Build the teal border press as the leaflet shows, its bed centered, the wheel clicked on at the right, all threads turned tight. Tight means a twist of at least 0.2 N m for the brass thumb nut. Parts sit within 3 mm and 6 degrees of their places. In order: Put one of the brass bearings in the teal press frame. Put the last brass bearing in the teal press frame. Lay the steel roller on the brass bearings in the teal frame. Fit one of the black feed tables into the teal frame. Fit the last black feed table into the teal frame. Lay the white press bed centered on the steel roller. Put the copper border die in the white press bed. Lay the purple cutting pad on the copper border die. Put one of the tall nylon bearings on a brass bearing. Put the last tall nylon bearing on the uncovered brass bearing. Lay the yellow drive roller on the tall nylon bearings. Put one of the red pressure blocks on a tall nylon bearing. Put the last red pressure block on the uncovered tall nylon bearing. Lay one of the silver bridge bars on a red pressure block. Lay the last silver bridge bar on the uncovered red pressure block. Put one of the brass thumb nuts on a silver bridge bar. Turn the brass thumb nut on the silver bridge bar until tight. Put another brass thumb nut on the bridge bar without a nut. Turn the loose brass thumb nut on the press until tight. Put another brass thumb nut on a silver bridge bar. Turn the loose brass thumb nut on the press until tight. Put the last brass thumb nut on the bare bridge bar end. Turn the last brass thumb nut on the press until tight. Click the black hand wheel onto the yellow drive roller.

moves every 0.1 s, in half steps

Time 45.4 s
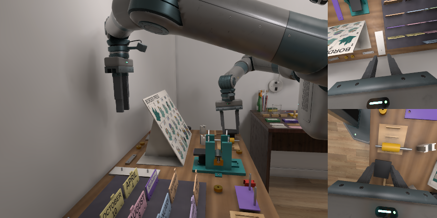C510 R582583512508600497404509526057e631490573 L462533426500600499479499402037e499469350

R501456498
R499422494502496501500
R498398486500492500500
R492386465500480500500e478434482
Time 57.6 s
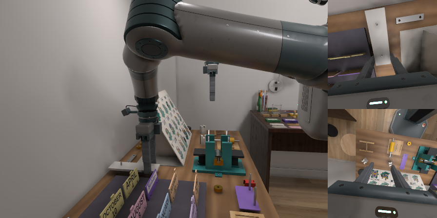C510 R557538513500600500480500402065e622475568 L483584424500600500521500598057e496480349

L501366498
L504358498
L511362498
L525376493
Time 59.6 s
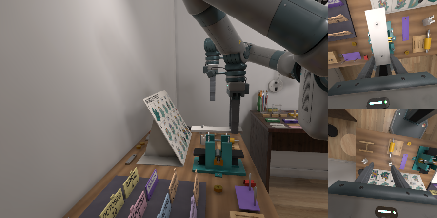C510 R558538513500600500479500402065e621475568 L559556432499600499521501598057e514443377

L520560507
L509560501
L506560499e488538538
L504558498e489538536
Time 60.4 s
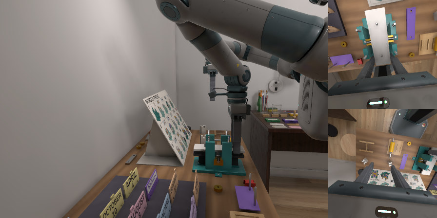C510 R558538513500600500479500402065e621475568 L561574433500600500521500598057e510454390

hold
hold
hold
L500502497
L500506497499500502500
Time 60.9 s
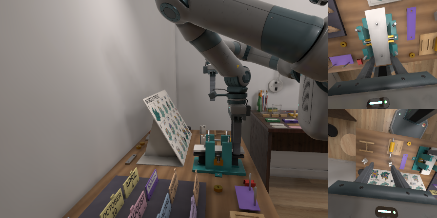C510 R558538513500600500480500402065e621475568 L561575433500600500521500598057e510455390

L501508496
L502506497
hold
L501502498502500501500
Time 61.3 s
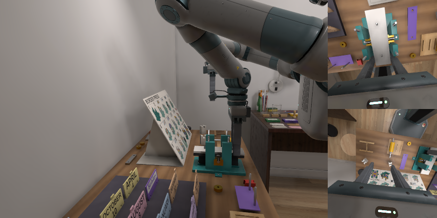C510 R558538513500600500479500402065e621475568 L561576433500600499521501598057e510456391

L500500497
hold
hold
hold
L501498498500500500510
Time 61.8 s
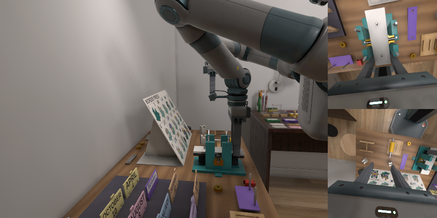C510 R558538513500600500479500402065e621475568 L561577433499600500521500598057e510456391

L501498498500500500508
hold
hold
R498502506 L502490497
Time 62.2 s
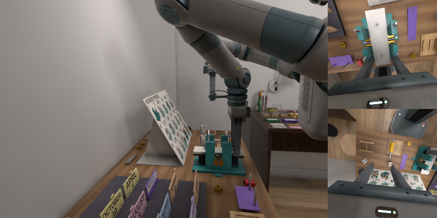C510 R558538513500600500480500402065e621475568 L561576433499600500521500598065e510456391

R490510522 L502472497
R477520543499500502480 L502444497
R466532566499498502500 L501414498e520436453
R455542586 L495394494
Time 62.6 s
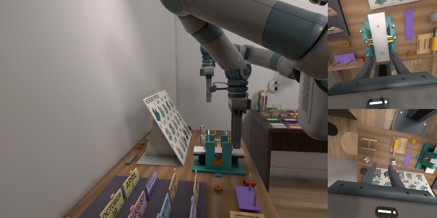C510 R554541519500600499480499402045e623478569 L561569433499600500521500598065e512451387

R449550601500496503500 L488386486
R443554606e498534506 L467400470
R436556609502496504500e490530503 L442422450
R429556604502496504500 L419444431
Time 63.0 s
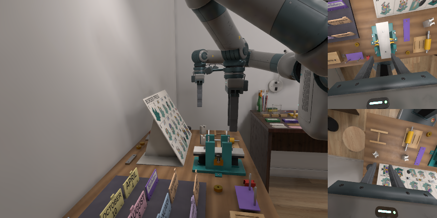C510 R544551538499600499482498402045e624484571 L555552428499600500521500598065e514441371

R424558601502494504500 L404460421
R416558595 L398468416
R411558589502496501500 L397472413e496530346
R404556582500496503500 L396472415e504532354
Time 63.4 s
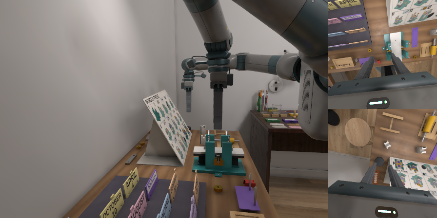C510 R530561554499600498484498401045e617489570 L538546415500600500521500598065e511445344

R398556575502496504500 L395472412e513536360
R393556569502496504500 L395472412e516540369
R389556564502496504500 L395474412e520542377
R393554559502496504500 L398474416e521540393
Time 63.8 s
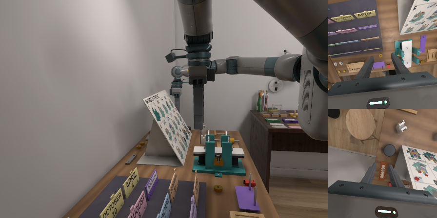C510 R513570566498600498486498401045e602494565 L521542401500600500521500598065e514451321

R399552554502496504500 L404476421e521538407
R417554542502496504500 L419478434e517532431
R444560524 L439482448e513524450
R465556498 L459488464e508514471
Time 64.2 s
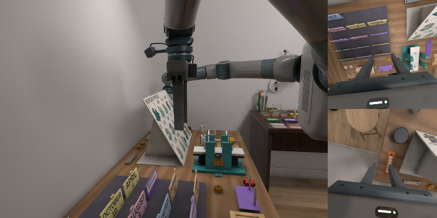C510 R500580572497600498488498401045e586501556 L508539390501600500521499598065e517456308

R480542469 L479492481
R486524451
R487510445
R492502453
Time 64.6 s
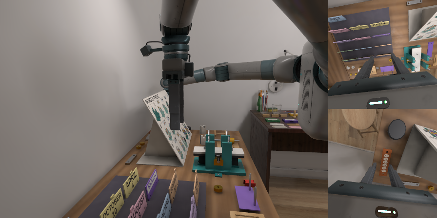C510 R497584565496600499489498401045e584503554 L506538389500600500521500598065e518457306

hold
hold
hold
hold
hold
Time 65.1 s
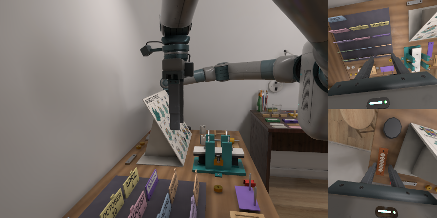C510 R497584563496600499489498401045e584503554 L506538389500600500521500598065e518457306

hold
hold
R503498500
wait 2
R504514501
R506530502
R508542503
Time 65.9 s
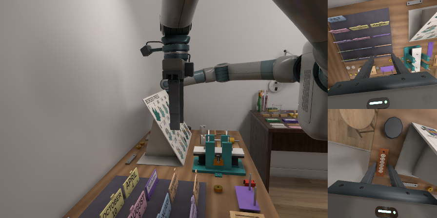C510 R497587563496600499488498401045e584504554 L506538389500600500521500598065e518457306

R506542502
R504528501
hold
hold
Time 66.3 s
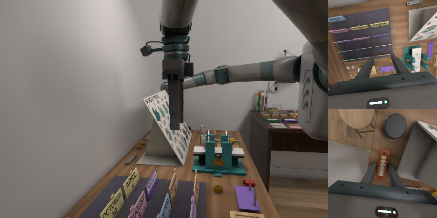C510 R498592563496600499489498401045e584507554 L506538389500600500521500598065e518457306

hold
R503500500500502500460
R503500500500502500460
R503498500500500500460
R501498498500500500490
R501498498500500500490
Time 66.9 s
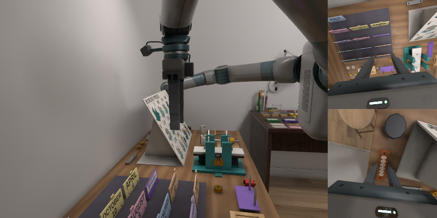C510 R498592563496600499488498401035e584507554 L506538389500600500521500598065e518457306

R503498500500500500490
hold
R503498500
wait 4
R503478500
R502460504
R505450521
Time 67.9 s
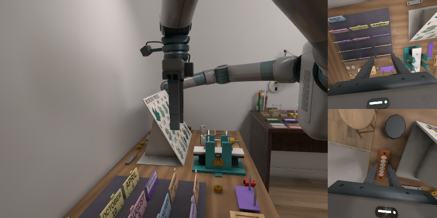C510 R498590564496600499488498401035e584506554 L506538389500600500521500598065e518457306

R510454539
R515456552
R515450555
R515428538
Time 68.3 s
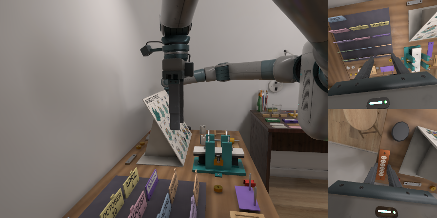C510 R499582571496600499488498401035e585503555 L506538389500600500521500598065e518457306

R519408515
R540408489
R566424468e573450539
R598450451500502500500
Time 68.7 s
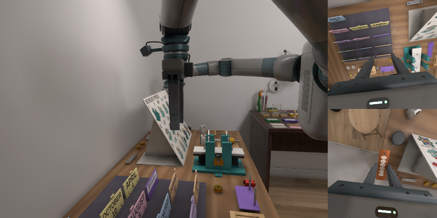C510 R504569571496600500488499401035e592495559 L506538389500600500521500598065e518457306

R617470441
R629482434
R631486428497502498500
R630488423
